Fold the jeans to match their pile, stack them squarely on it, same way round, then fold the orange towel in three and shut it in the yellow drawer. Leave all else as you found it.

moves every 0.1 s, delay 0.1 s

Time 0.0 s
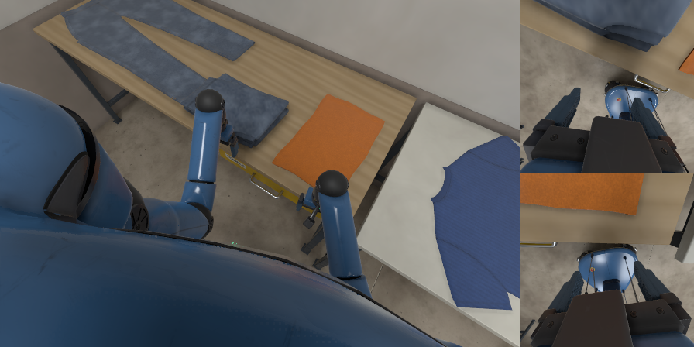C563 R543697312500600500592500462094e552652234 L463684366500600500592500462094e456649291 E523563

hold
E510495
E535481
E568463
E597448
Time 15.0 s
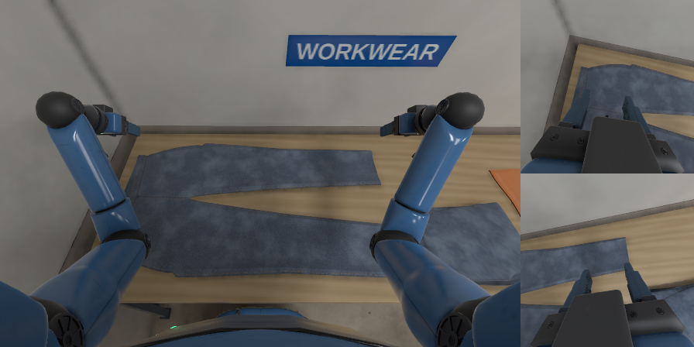C555 R598629380500582558600500501061e576638295 L398629379500582558600500500061e423637294 E500555

hold
hold
hold
hold
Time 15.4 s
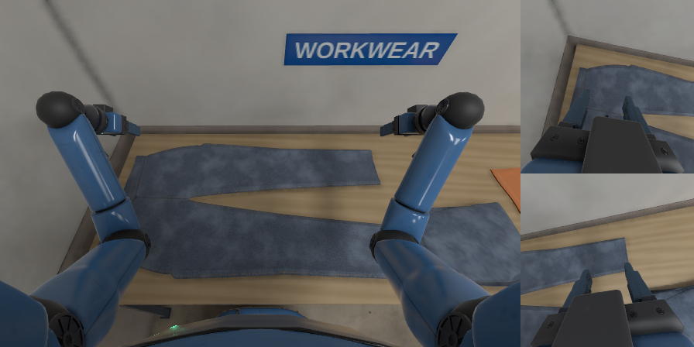C555 R598630379499582557600500501061e574637293 L398630378500582557600500500061e422637293 E500555

R502502509 L499502509
R505506521499500500500 L498505521499500500500
R507509532498500500500 L496509532498500500500
R507511539498500500500 L493511539498500500500
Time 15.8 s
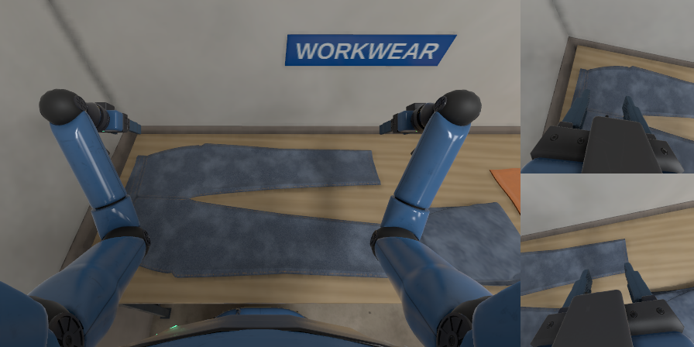C555 R599631384499582557600500501061e575636296 L397631383500582557600500500061e422636296 E500555

R507511541498500500500 L492511541498500500500
R507510541498501500500 L491510541498500500500
R508509541498501500500 L492510541498500500500
R508509541 L493510542
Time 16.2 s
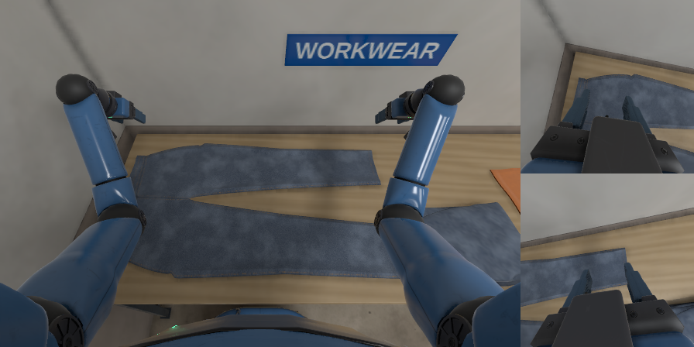C555 R602636401499584554600501501061e577627305 L394636400501584553600499500061e420627305 E500555

R508510542499500499500 L493511542499500501500
R508510541498500499500 L492510540498500501500
R507508533 L493508533
R504505523499501500500 L495505523500499500500
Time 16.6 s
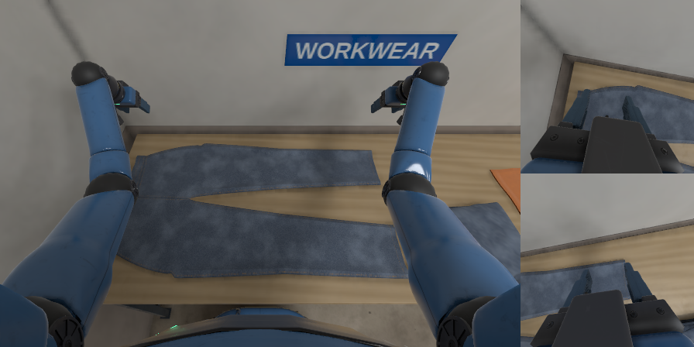C555 R605641419500586551600500501061e579612317 L390641418500586551600500500061e417612316 E500555

R502501511 L498502511500499500500
hold
hold
hold
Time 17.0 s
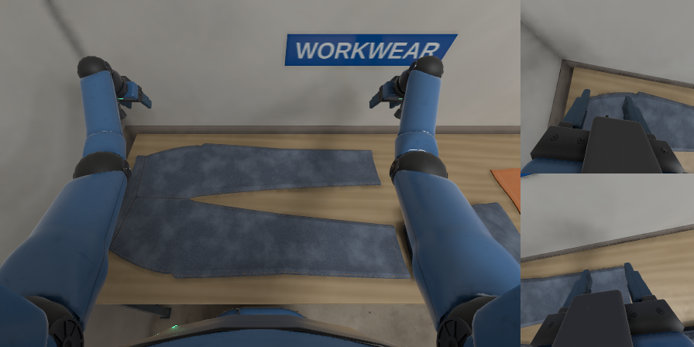C555 R607642426500587550600500500061e580603322 L389642425500587550600500500061e416604321 E500555

R500500500
hold
R500500501 L500500501
hold
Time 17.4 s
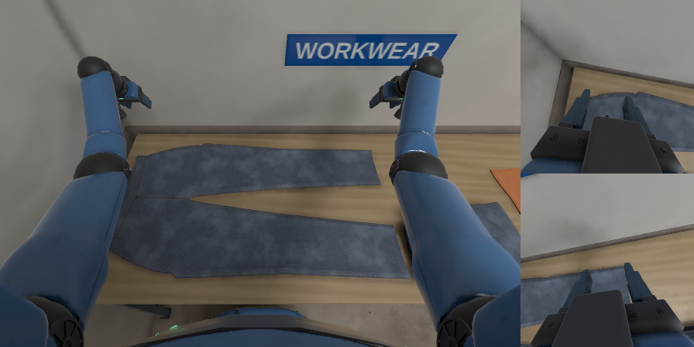C555 R607642426500587550600500500061e580603322 L389642425500586550600500501061e416604321 E500555

L500499500
hold
hold
R500500500
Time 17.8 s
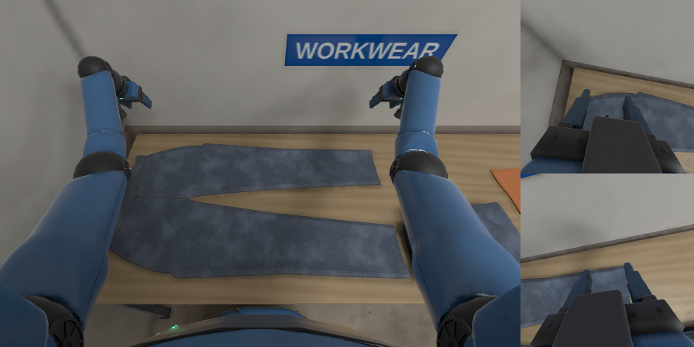C555 R607642426500587550600500500061e580603322 L389642425500586550600500501061e416604321 E500555

R500502500 L500501500
R500505500e500506500 L500505500e500505500
R500511499e500513500 L500511500e500511500
R500516499e500518500 L500516499e500517500
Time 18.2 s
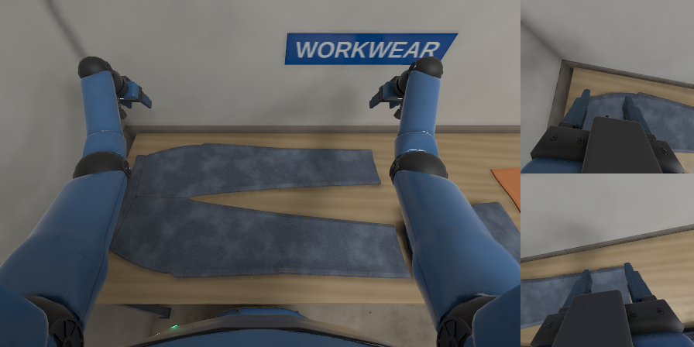C555 R607642426500587550600500500061e580602322 L389643425500586550600500501061e416603321 E500555

R500520500e500520500 L500520500e500520500
R500525500e500522499 L500526500e500522500
R500525500e500522499 L500525500e500522500
R500523500e500522500 L500522499e500521500
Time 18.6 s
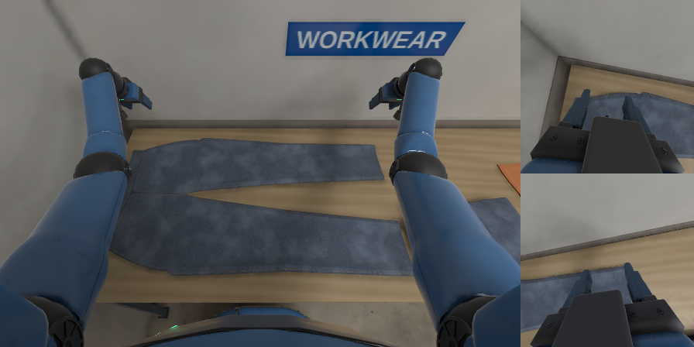C555 R607644426500587550600500500061e580603322 L389644425500587550600500500061e416602321 E500555

R500521500e500521500 L500520499e500521500
R500520500e500521500 L500520500e500520500
R500520500e500521500 L500521500e500521500
R500520500e500522500 L500521500e500521500
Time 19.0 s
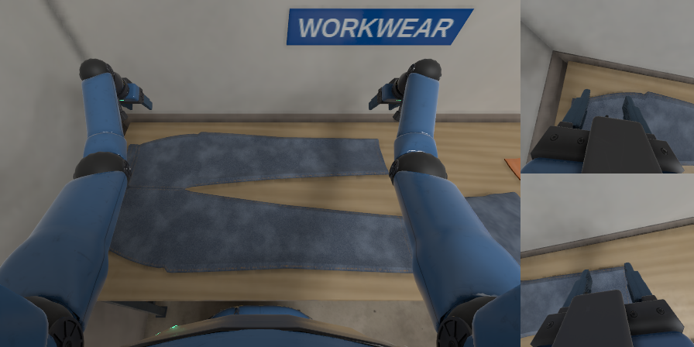C555 R607644426500587550600500500061e580603322 L389644425500586550600500501061e416603321 E500555

R500520500e500522500 L500520500e500521500
R500520499e500522500 L500520500e500521500
R500521499e500522499 L500521499e500521500
R500520500e500521500 L500520499e500521500
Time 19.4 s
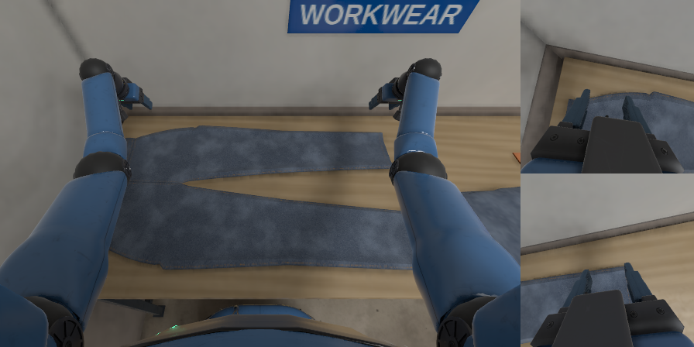C555 R607644426500587550600500500061e580603322 L389644425500586550600500501061e416602321 E500555

R500520500e500521500 L500519500e500521500
R500520500e500522500 L500520500e500521500
R500521500e500522499 L500522500e500521500
R500520500e500522500 L500520499e500521500
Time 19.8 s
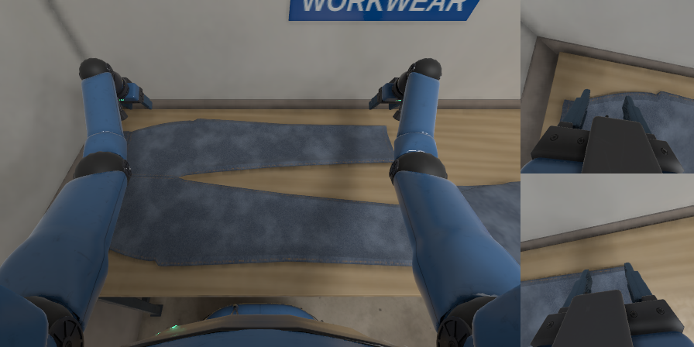C555 R607644426500587550600500500061e580604322 L389644425500586550600500501061e416604321 E500555

R500516499e500521500 L500515499e500520500
R500509499e500515500 L500510499e500514501
R500504500e500506500 Le500506501
R500500500
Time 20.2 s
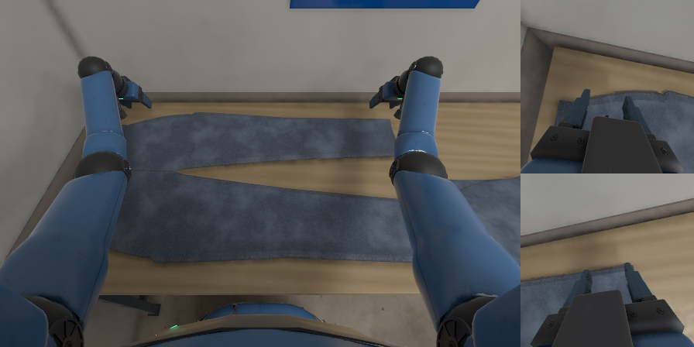C555 R607642426500587550600500500061e580603322 L389642425500587550600500501061e416603321 E500555

hold
hold
hold
R501505500 L500505500500499500500
R501511500 L500511500500498500500
